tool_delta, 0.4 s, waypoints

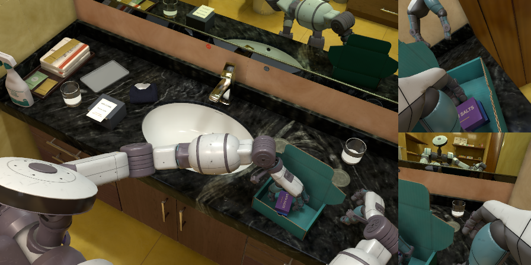R 531 1267 754, -25 89 38, 61 -16 78, 67, tips 21 14 153, 30 101 155, 6 102 154. L 339 1383 851, 0 100 0, -93 -1 37, 67, tips 21 -15 153, 30 -101 155, 6 -102 155. Base. Camera 2242, 1 76 65, 100 -2 0

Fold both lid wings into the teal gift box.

R513499506500500500499t500500500i500500500 L500500511500500500501t500501500i500500500m500499500 B500500500
